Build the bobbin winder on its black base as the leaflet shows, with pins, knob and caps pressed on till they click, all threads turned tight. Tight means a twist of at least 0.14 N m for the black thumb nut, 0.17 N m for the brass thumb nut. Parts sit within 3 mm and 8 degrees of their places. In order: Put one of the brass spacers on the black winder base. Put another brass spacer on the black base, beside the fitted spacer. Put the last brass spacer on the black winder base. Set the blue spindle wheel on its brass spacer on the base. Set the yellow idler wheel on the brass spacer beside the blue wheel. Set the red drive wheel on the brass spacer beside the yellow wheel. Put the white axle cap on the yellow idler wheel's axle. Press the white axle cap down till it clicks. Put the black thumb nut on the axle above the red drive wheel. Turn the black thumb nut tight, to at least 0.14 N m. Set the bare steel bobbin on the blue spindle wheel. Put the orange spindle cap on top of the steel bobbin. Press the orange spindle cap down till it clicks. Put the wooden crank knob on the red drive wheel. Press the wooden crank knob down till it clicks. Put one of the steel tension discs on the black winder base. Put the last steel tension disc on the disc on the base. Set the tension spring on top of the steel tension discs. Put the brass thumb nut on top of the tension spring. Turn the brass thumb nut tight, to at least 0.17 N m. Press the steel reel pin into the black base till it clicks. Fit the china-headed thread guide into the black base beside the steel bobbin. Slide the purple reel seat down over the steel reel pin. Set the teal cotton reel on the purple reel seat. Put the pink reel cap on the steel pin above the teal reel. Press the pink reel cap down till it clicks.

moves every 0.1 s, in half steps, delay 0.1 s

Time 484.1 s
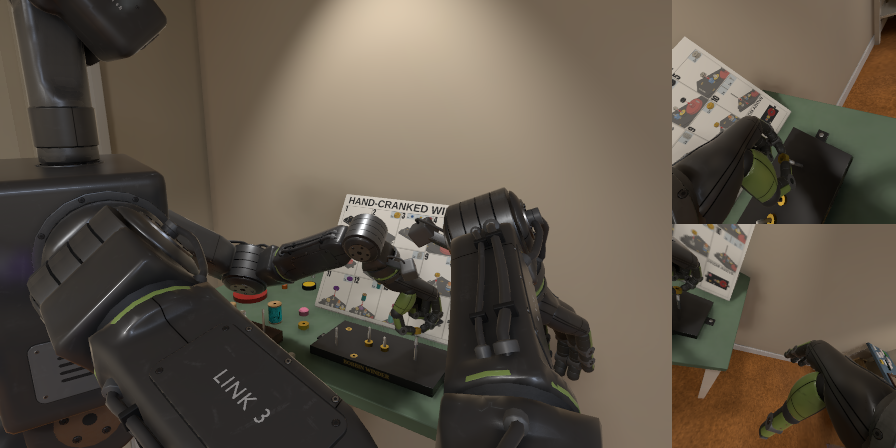C514 R553574359500600500584500554096t515488623i521606624m504606625r487607622l472604602e510546276 L536598429500600500410500456004t518467607i518441608m507456565r490458558l478459552e453576458

hold
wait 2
L497500500503500500500
L497504500507500502500
L497508500508500503500
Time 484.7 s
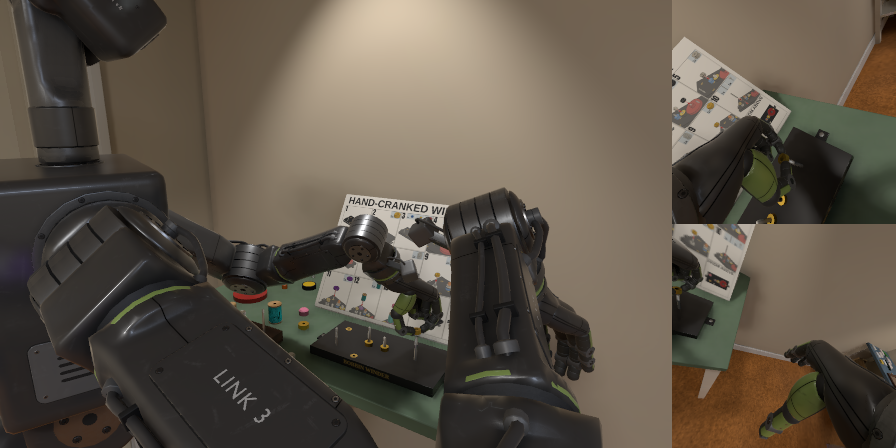C514 R553574359500600500584500554096t515488623i521606624m504606625r487607622l472604602e510546276 L536598429499600502410500456004t517467607i518441608m507456565r490458557l478459552e453576457

L497508500
L497508500
L497506500
L499506501
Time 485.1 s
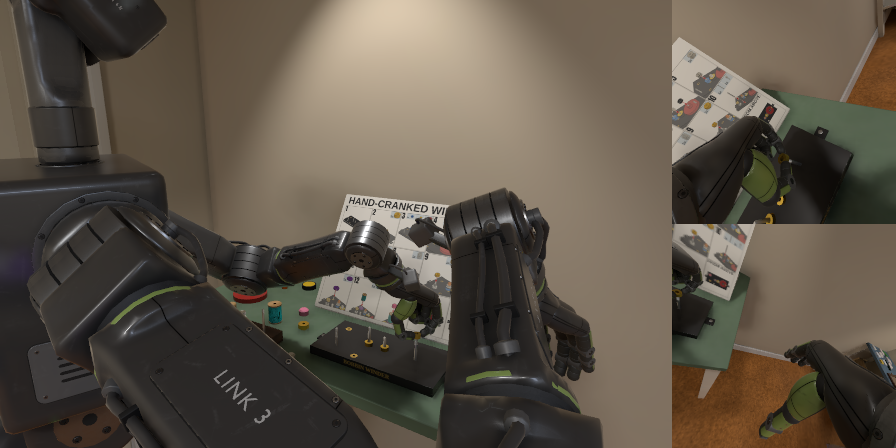C514 R553574359500600500584500554096t515488623i521606624m504606625r487607622l472604602e510546276 L536601429498600505410500456004t517467607i518441608m507456565r490458557l478459552e453576457

L499508501
L497510500
L497508500
L497508500
